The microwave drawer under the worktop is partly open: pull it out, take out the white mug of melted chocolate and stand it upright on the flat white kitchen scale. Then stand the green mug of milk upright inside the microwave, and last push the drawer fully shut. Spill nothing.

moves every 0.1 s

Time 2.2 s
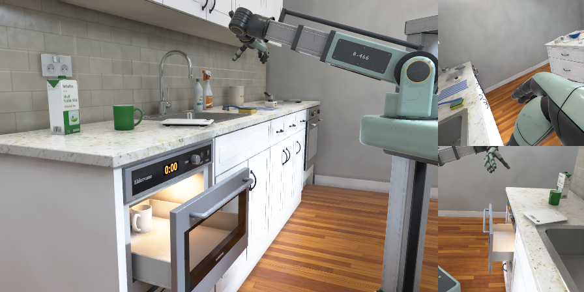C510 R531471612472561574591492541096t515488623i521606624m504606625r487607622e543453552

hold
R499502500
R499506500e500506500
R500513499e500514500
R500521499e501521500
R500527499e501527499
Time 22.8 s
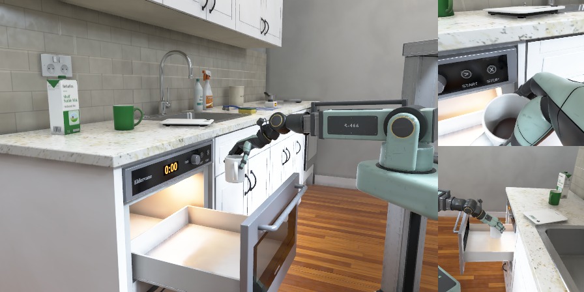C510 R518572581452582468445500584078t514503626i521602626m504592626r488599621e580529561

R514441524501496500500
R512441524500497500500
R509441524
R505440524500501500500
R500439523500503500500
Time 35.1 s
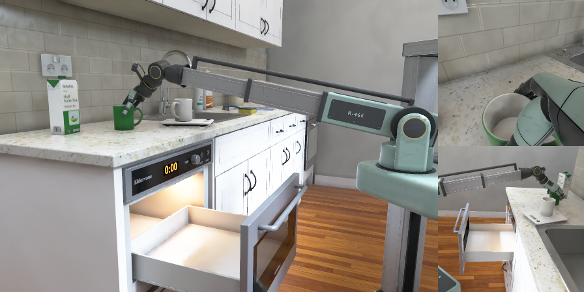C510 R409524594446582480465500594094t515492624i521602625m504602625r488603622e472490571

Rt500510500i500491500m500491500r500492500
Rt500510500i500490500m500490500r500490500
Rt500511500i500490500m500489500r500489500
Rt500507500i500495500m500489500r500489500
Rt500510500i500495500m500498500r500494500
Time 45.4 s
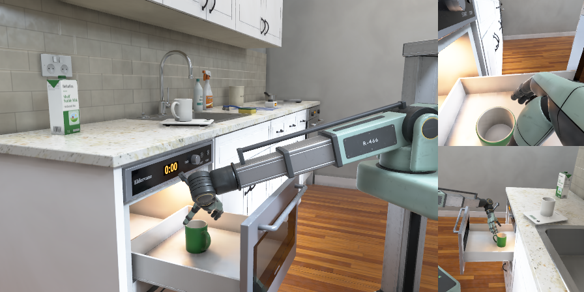C510 R486605529457581540568499574096t515489623i521602625m504606625r488604622e515561492

R501470446504491501500t500506501i500497500m500498500r500499500
R503471444504491501500t500505501i500497500m500496500r500498500
R503472444503491502500t500502499i500498499m500495500r500496500
R504472444503490502500t500503500i500496500m500494500
R505474444503490502500t500504500i500495500m500495500r500493500
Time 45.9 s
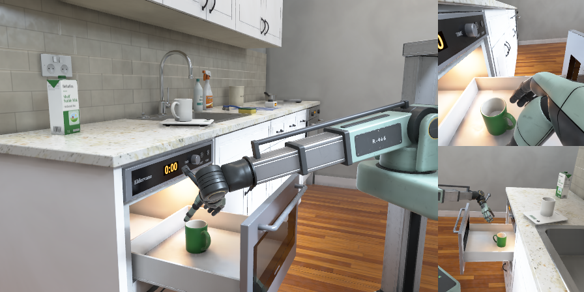C510 R488592503450578538556496583082t515499624i521595625m504598625r488598622e522552470

R505474443503490501500t500505500i500495500m500495500
R505475443503491501500i500495500m500495500r500496500
R504475442503491501500t500505500i500495500m500494500r500495500
R504476442504491501500t500504500i500495500m500495500r500493500
R504477442504490501500t500505500i500495500m500495500r500495500
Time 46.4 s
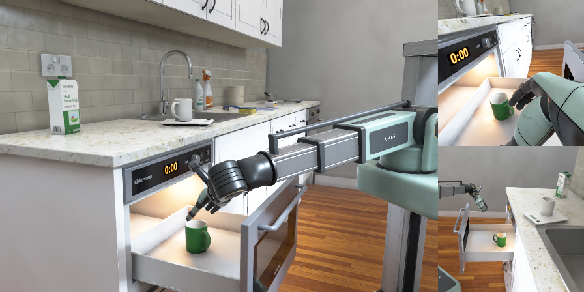C510 R490581477443575535544492590068t515505625i521587625m504590625r488589622e530545448

R505478442503491501500i500495500m500493500r500494500
R506478442503491500500t500504500i500495500r500495500
R508481442503491500500t500507500i500495500m500493500r500492500
R511483441503491500500t500509500i500494500m500494500r500495500
R517488442503491500500t500511500i500495500m500492500r500495500
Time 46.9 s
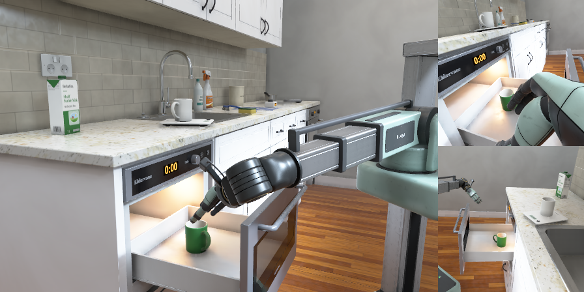C510 R493572449438573530531487594050t515514625i521579625m504580625r488581622e537539426

R523494443504491500500t500509500i500495500r500494500
R530502447504491499500t500508500i500495500m500495500r500492500
R535509451504491499500t500503500i500494500m500494500r500494500
R539518459504492499500t500503500i500492500m500492500r500495500
R542526467505493499500t500504500i500495500m500494500r500494500
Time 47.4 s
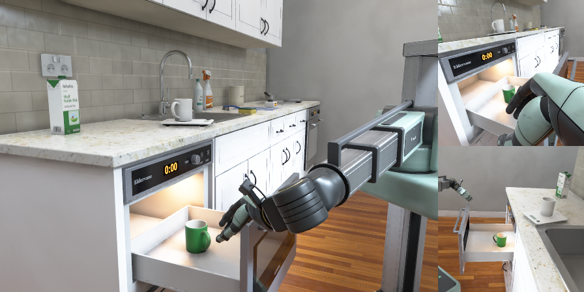C510 R508575427435571527518480596031t515523625i521570625m504570625r488572622e553542407

R541534480506495499500t500508500i500495500m500495500
R539541493507496498500t500505500i500494500m500494500r500494500
R533546508509498498500t500505500i500492500r500494500
R529548519510500497500t500504500i500495500m500495500r500494500
R524548528511501497500t500505500i500495500m500495500r500494500
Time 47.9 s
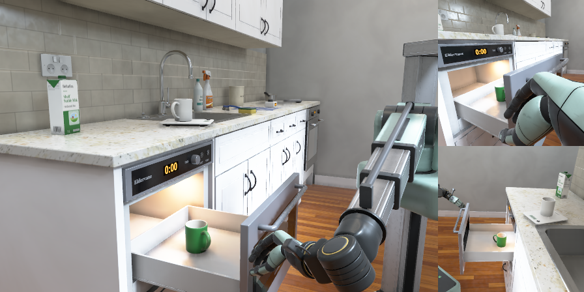C510 R523592426435569532513468594017t515530625i521562625m504563625r488563622e569562404

R520547535511502497500t500505500i500495500m500495500r500494500
R516543538510503497500t500505500i500495500m500495500r500494500
R514538538509504497500t500505500i500494500m500495500r500494500
R511529532508503498500t500505500i500494500m500495500r500494500
R509521524506502498500t500505500i500494500m500494500r500495499
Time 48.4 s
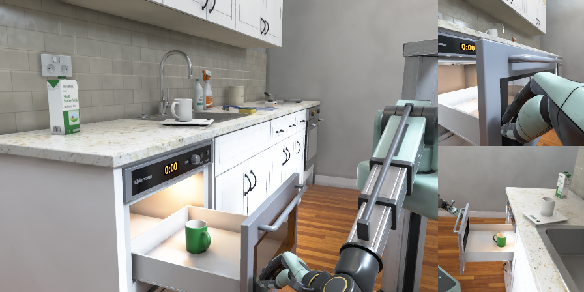C510 R532612443439564546515452587001t516538625i521554626m504554626r488553622e574582414

R505512514t499506500
R502505507501501499500t501513496i499492497m500496498
Rt502525489i499485493m500493496
Rt503525488i499485493m501493496
R499499500t504526487i498483492m501493496
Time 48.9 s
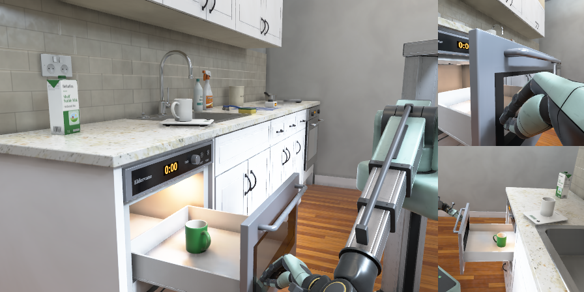C510 R533614446440564548515451586000t515548622i525549625m504550624r488551621e575586417

Rt502515493i496490496m501495498
Rt501505498i497496499m500498500
R498500501t501497501i500499500m499499501
R494501503t501497500m499500500
R490503505t500496500i499500500m499500500
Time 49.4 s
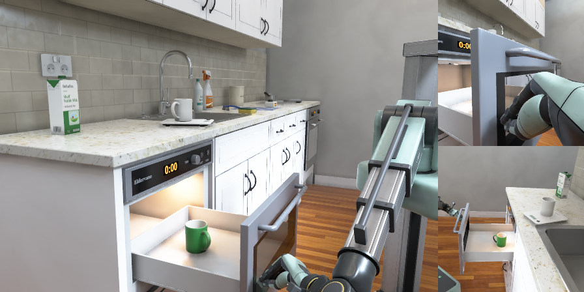C510 R532615446440564548515451586000t513545623i522550626m503550625r488551621e574586417

R486503506i500501500
R484502507t500501499i500500499
R482501508
R480500510
R473500512i501503501
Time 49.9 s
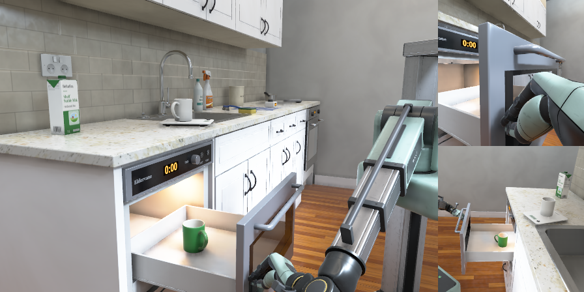C510 R524615450440564548515451586000t512543623i522547625m503551626r488551621e568587419

R466500515
R459500518t501502499
R453500521i501503501m501499499
R449500523
R446500524
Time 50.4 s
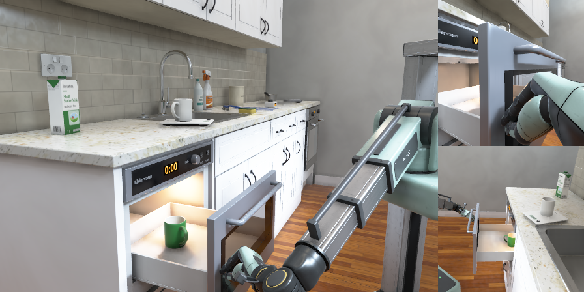C510 R505615459440564548515451586000t512543622i522548625m504551625r488551621e553587426

R445500525m500499500
R445500525
R446500524t501501499i501504501
R446500524
R446500524
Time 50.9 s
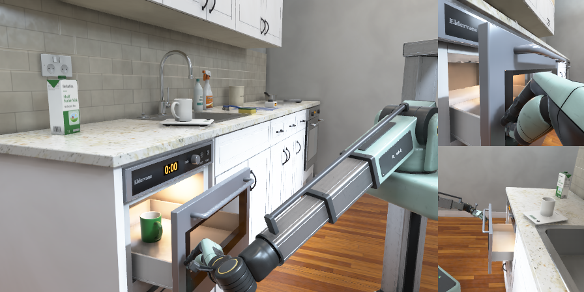C510 R481615469440564548515451586000t512542622i522547625m503550625r488551621e531588434

R446500524
R446500524
R448500524
R452500522t500502500
R457500520
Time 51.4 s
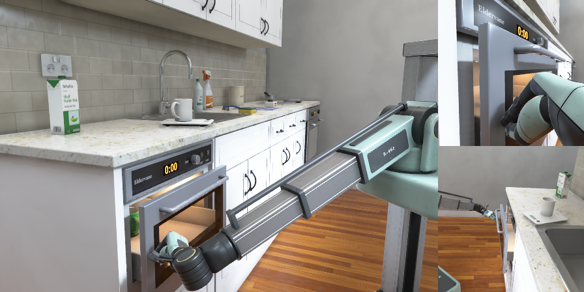C510 R458615480440564548515451586000t512542622i522547624m503550625r488551621e510589442

R464500516m500499499
R471500513
R479500510
R485500507i502505501
R492500504
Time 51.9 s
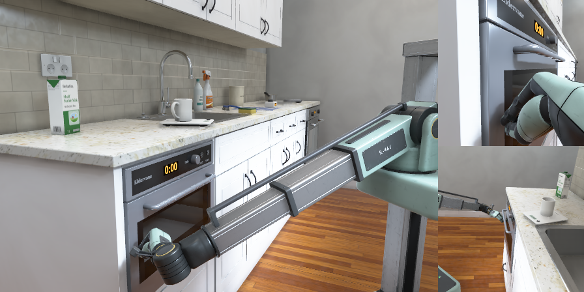C510 R447616485440564548515451586000t512542622i523548625m503551625r488551621e498589447

hold
Rt500501499
hold
hold
R505497497i500503501
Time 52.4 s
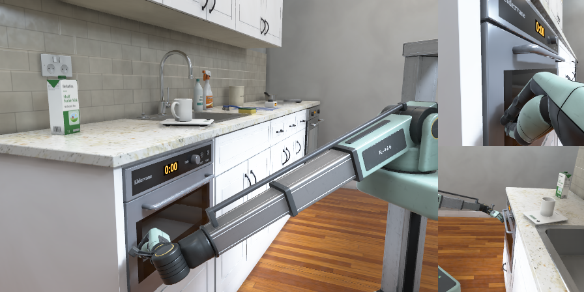C510 R447616485440564548515451586000t512542622i523548625m503550625r488551621e497589447

R512494493i501503501m500499500r500500501
R521490488t499487503i502514503m499512503r498513504
R528488484t499461504i503537503m497536504r498533505
R535485479t500448501i501553499m500546502r500546501
R539483477t502458498i500546496m502542497r501542497
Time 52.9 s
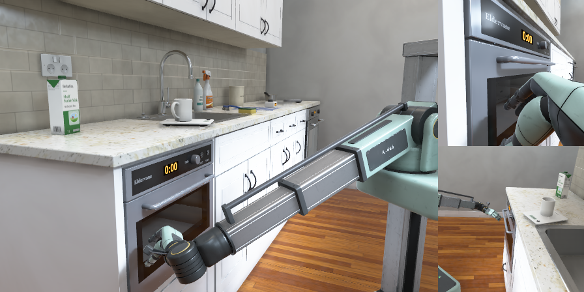C510 R459611478440564548515451586071t511501626i525588629m502589629r486589626e507585443

R539483477t502476496i497529494
R534485480m502512497r501512497
R526488484t501497499i498506498
R519491489t501499500r500501499
R510495494
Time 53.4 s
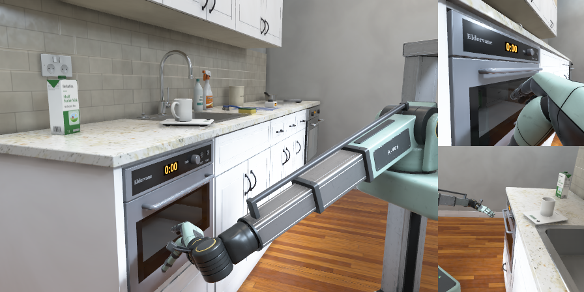C510 R472605470440564548515451586096t514486622i522605625m504606625r488607622e520580436

hold
Rt501501501i499501500
hold
hold
hold
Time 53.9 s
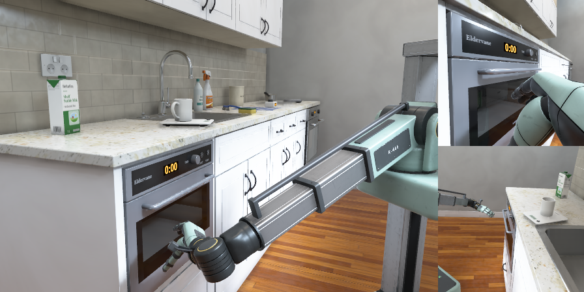C510 R472605470440564548515451586096t515488623i521606624m504606625r487607622e521579435

hold
hold
R500500501
hold
hold
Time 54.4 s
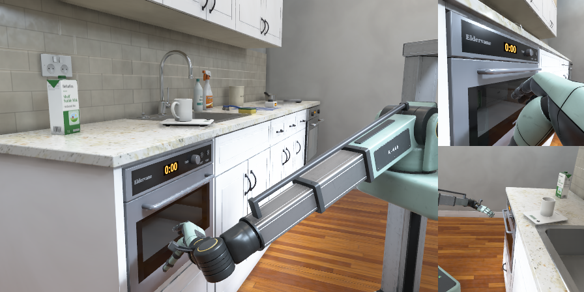C510 R472605470440564548515451586096t515488623i521606624m504606625r487607622e521579435

hold
hold
hold
hold
hold
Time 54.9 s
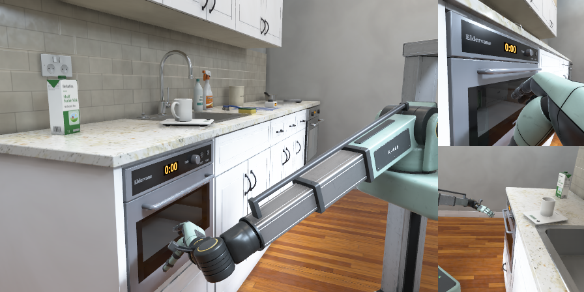C510 R472605470440564548515451586096t515488623i521606624m504606625r487607622e521579435

hold
hold
hold
hold
hold
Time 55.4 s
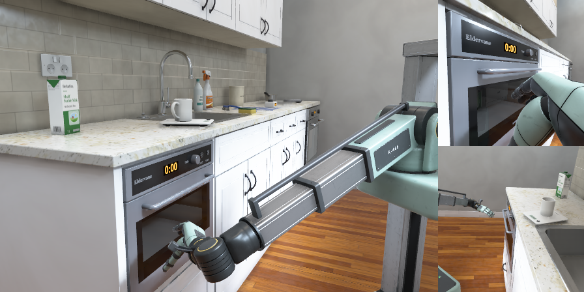C510 R472605470440564548515451586096t515488623i521606624m504606625r487607622e521579435

hold
hold
hold
hold
hold
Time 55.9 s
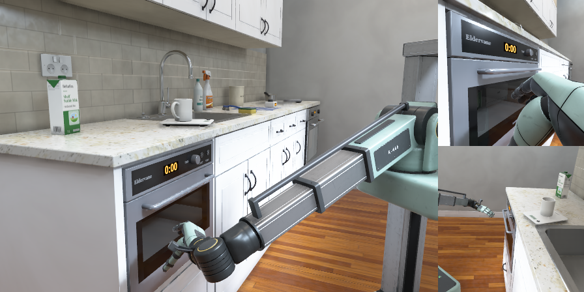C510 R472605470440564548515451586096t515488623i521606624m504606625r487607622e521579435

hold
hold
hold
hold
hold
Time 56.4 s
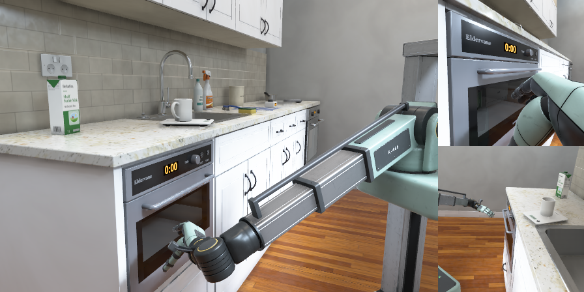C510 R472605470440564548515451586096t515488623i521606624m504606625r487607622e521579435

hold
hold
hold
hold
hold
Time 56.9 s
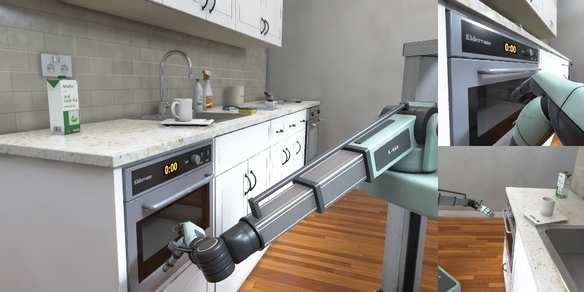C510 R472605470440564548515451586096t515488623i521606624m504606625r487607622e521579435

hold
hold
hold
hold
hold
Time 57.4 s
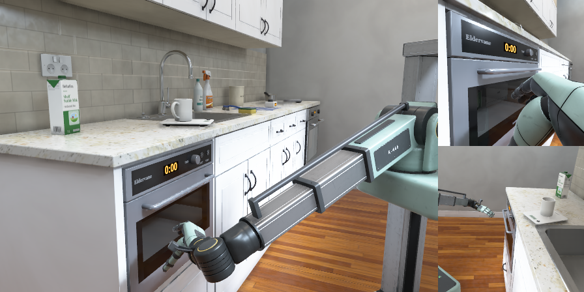C510 R472605470440564548515451586096t515488623i521606624m504606625r487607622e521579435

hold
hold
hold
hold
hold
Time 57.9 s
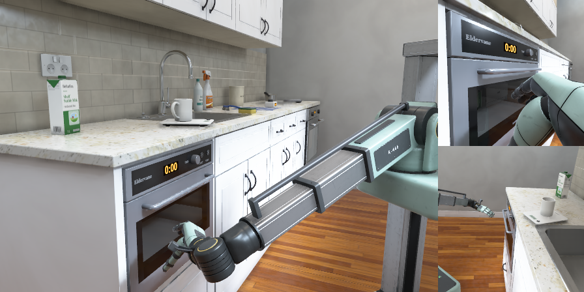C510 R472605470440564548515451586096t515488623i521606624m504606625r487607622e521579435

hold
hold
hold
hold
hold
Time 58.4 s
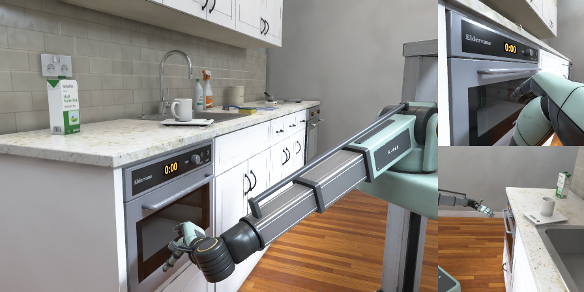C510 R472605470440564548515451586096t515488623i521606624m504606625r487607622e521579435

hold
hold
hold
hold
hold
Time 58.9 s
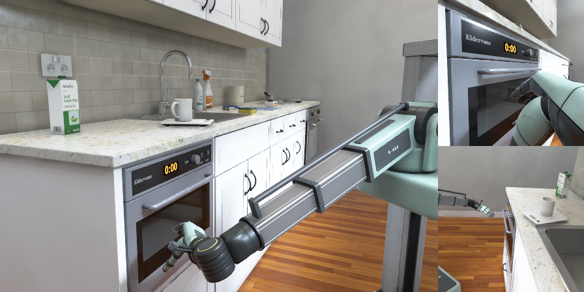C510 R472605470440564548515451586096t515488623i521606624m504606625r487607622e521579435

hold
hold
hold
hold
hold
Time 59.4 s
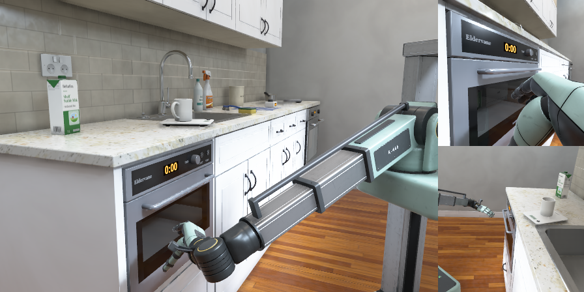C510 R472605470440564548515451586096t515488623i521606624m504606625r487607622e521579435

done
